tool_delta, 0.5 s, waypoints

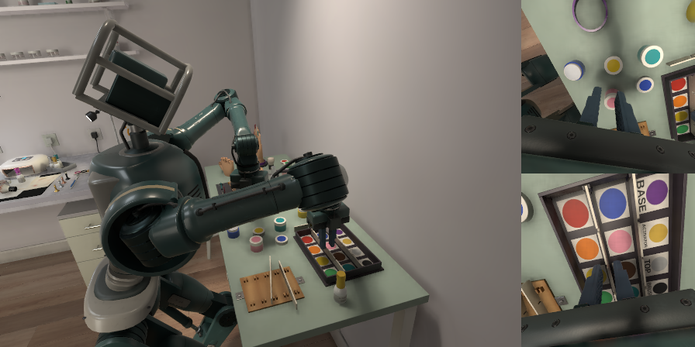R 156 553 699, 0 100 1, 96 0 27, 18. L -63 477 809, 0 100 0, 95 0 -30, 22. Base. Camera 596, -3 41 91, 100 7 0

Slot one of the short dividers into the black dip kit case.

R396505431500500530500 L398582522500500470500 B500500500
